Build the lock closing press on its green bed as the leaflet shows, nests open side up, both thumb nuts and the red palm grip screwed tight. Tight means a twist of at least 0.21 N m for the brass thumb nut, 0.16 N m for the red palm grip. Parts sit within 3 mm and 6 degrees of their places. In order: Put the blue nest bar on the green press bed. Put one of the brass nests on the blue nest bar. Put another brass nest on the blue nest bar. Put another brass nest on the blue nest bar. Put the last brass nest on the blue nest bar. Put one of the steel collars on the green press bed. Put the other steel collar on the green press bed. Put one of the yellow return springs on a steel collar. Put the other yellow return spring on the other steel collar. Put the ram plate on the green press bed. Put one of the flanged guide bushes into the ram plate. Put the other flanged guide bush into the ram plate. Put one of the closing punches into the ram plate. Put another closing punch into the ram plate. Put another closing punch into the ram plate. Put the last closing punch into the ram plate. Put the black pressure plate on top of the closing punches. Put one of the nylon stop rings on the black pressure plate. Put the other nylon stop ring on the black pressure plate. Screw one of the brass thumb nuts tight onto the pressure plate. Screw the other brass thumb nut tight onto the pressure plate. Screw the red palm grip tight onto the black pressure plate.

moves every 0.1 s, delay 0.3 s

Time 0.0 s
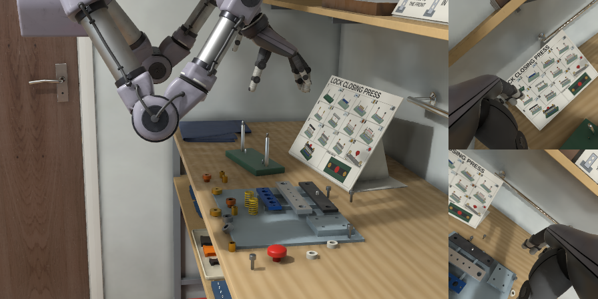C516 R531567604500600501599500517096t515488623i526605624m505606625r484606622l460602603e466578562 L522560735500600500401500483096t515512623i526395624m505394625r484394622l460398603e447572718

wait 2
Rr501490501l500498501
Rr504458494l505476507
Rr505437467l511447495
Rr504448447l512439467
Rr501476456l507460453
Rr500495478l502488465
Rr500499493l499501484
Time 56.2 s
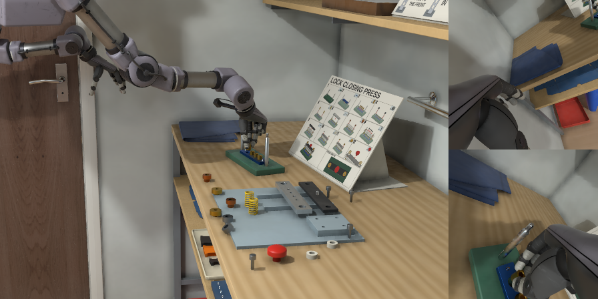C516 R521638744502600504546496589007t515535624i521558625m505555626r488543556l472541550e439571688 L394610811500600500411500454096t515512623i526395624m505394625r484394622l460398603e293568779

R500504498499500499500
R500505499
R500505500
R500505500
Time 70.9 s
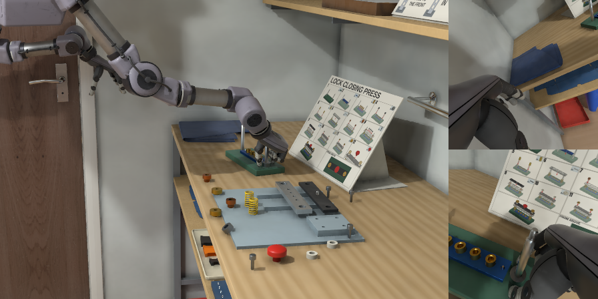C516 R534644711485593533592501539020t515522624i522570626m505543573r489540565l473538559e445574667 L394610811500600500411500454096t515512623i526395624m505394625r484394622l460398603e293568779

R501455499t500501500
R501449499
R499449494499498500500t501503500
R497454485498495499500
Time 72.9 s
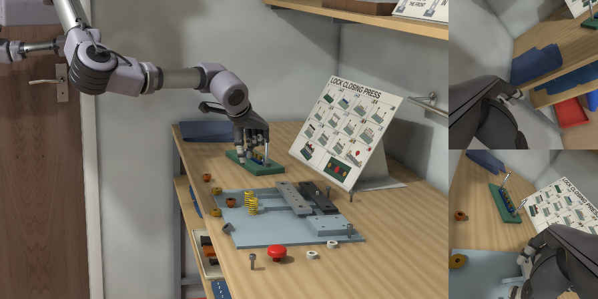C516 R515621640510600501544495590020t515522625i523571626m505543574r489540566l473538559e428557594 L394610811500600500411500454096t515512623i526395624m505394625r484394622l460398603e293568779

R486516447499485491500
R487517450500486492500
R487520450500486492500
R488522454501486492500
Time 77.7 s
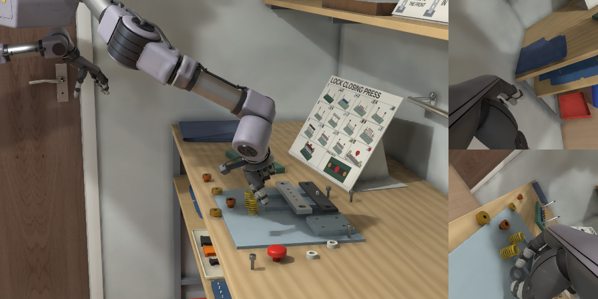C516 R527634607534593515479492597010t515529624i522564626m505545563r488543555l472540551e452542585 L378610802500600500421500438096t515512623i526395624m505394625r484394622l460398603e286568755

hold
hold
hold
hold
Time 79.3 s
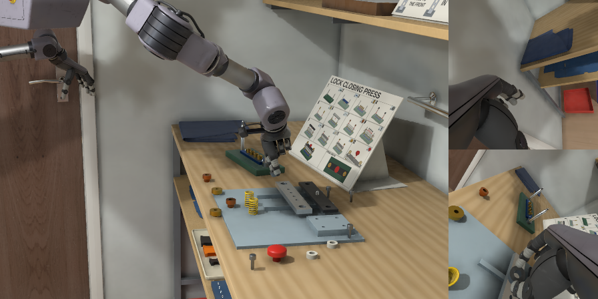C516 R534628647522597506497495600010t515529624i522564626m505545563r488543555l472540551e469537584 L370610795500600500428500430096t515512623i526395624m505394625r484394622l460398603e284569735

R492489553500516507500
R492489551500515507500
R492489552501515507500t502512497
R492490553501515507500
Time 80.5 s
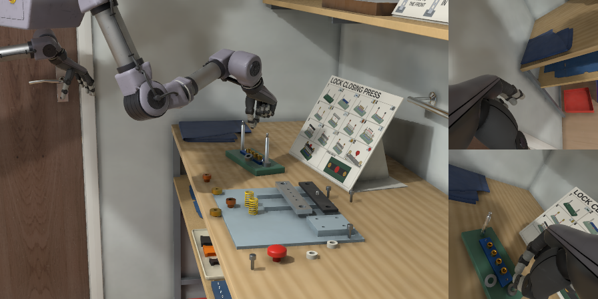C516 R523615715492599507561499579000t517539622i521553622m505545563r488543555l472540551e451584641 L370610795500600500429500430096t515512623i526395624m505394625r484394622l460398603e284569735

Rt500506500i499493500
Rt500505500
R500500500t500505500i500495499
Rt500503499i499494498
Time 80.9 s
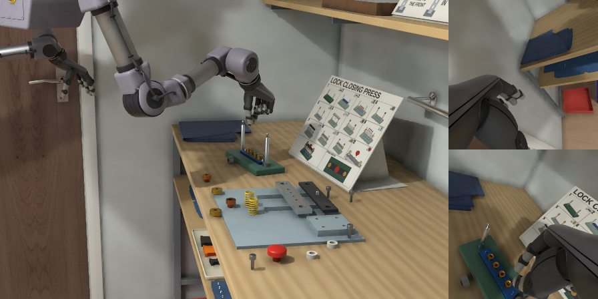C516 R522614720490599508565500576000t515537624i521556626m505543574r489540566l473538559e448585652 L370610795500600500428500430096t515512623i526395624m505394625r484394622l460398603e284569735

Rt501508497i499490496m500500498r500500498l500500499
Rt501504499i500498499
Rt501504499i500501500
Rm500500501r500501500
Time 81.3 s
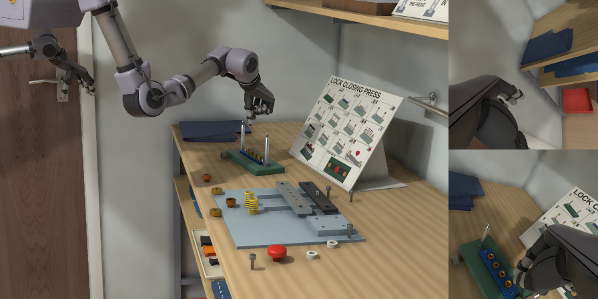C516 R522614721490599508565500576000t515540625i521550625m505544574r489540566l473538559e448585652 L370610795500600500428500430096t515512623i526395624m505394625r484394622l460398603e284568735

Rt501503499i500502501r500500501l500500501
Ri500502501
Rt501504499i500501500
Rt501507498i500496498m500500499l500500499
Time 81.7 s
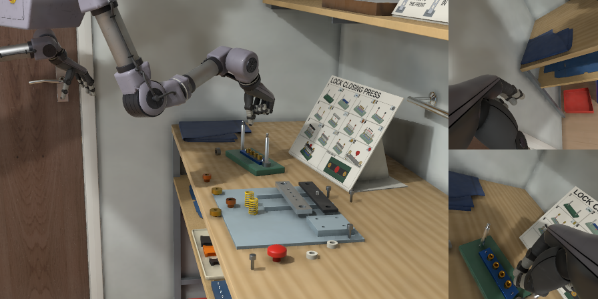C516 R522614721490599508565500576000t514539625i521549625m505544573r489540564l473538558e448585652 L370610795500600500428500430096t515512623i526395624m505394625r484394622l460398603e284568735

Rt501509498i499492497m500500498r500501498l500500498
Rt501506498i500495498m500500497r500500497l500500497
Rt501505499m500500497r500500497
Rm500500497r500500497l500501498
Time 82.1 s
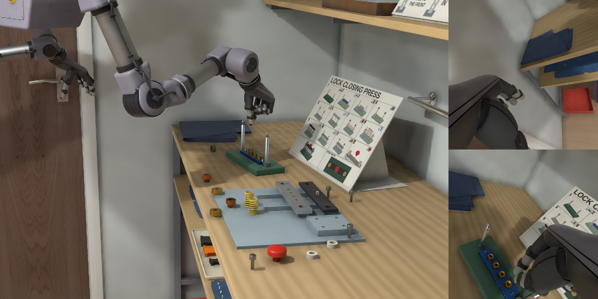C516 R522614721490599508565500576000t514542624i521551625m505544573r489540565l473538559e448585652 L370610795500600500428500430096t515512623i526395624m505394625r484394622l460398603e284568735

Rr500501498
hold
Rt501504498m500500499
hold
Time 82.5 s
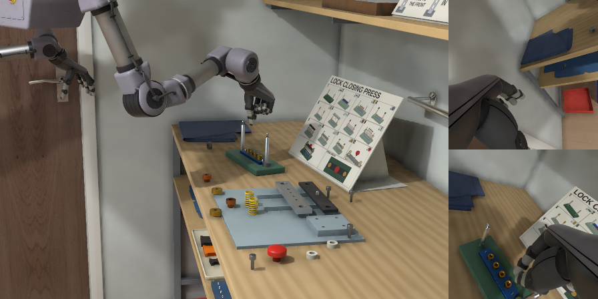C516 R522614721490599508565500576000t514542624i521551625m505544570r489540562l473538556e448585652 L370610795500600500428500430096t515512623i526395624m505394625r484394622l460398603e284568735

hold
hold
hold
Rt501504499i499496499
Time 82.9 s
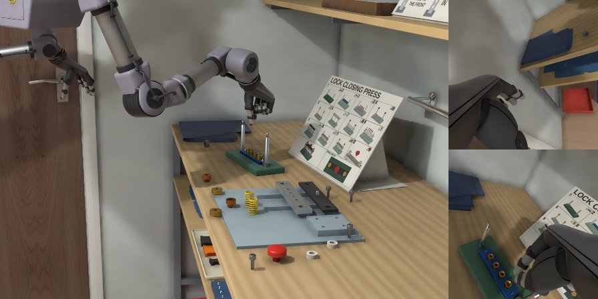C516 R522614721490599508565500576000t513542624i521551625m505544568r488541561l473539555e448585652 L370610795500600500428500430096t515512623i526395624m505394625r484394622l460398603e284568735

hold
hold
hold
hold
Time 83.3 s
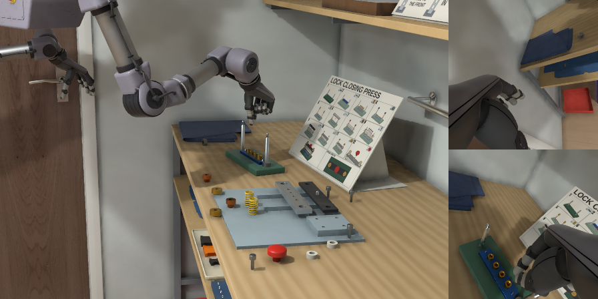C516 R522614721490599508565500576000t513542624i521551626m505544568r488541561l473539555e448585652 L370610795500600500428500430096t515512623i526395624m505394625r484394622l460398603e284568735

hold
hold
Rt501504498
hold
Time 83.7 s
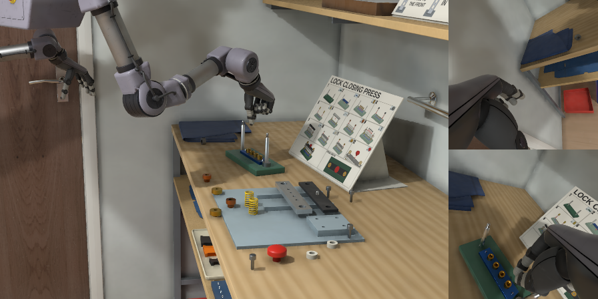C516 R522614721490599508565500576000t513542624i521551626m505544568r488541561l473539555e448585652 L370610795500600500428500430096t515512623i526395624m505394625r484394622l460398603e284568735

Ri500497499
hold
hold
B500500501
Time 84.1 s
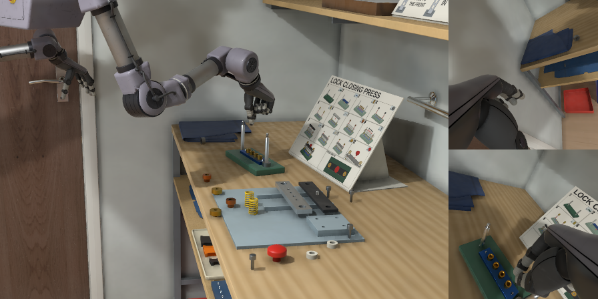C516 R522614721490599508565500576000t513542624i521551626m505544568r488541561l473539555e448585652 L370610795500600500428500430096t515512623i526395624m505394625r484394622l460398603e284568735

Rt501503499 B501498509
B504495522
B507492536
B509490548
B510488559
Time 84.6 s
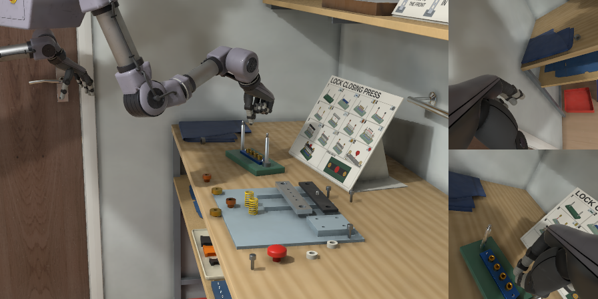C516 R522614723490599508564500577000t513541623i521551626m505544568r488541561l473539555e449585652 L369610795500600500430500429096t515512623i526395624m505394625r484394622l460398603e284568734

Rt501504499 B512486568
B513485572
B513485575
B513485576
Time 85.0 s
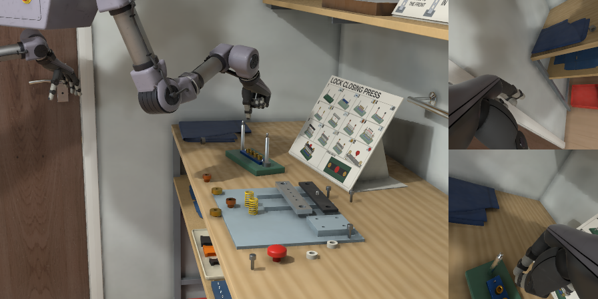C516 R520614745489599506552500586000t513541624i521551626m505544568r488541561l473539555e457585662 L357610793500600500441500419096t515512623i526395624m505394625r484394622l460398603e282568721

B513485573
B512486566
B511487560
B509489551
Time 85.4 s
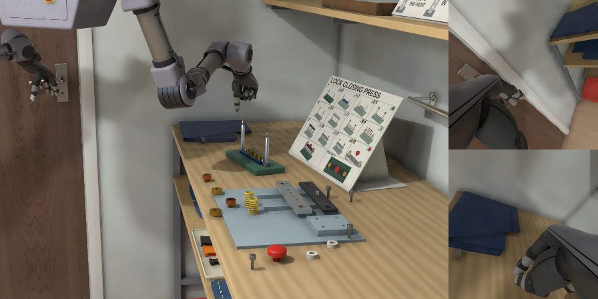C516 R510614776488599504531500595000t513542624i521551626m505544568r488541561l473539555e467585681 L341610786500600500461500408096t515512623i526395624m505394625r484394622l460398603e283568700

B506492537
B504495525
B502498511
hold
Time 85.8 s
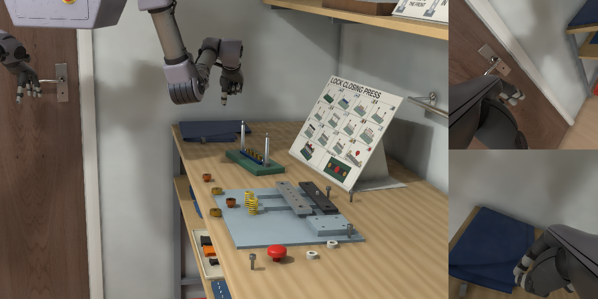C516 R499614797488599501515500599000t513542624i521551626m505544568r488541561l473539555e472585698 L330610779500600500477500403096t515512623i526395624m505394625r484394622l460398603e288568683

hold
hold
hold
hold
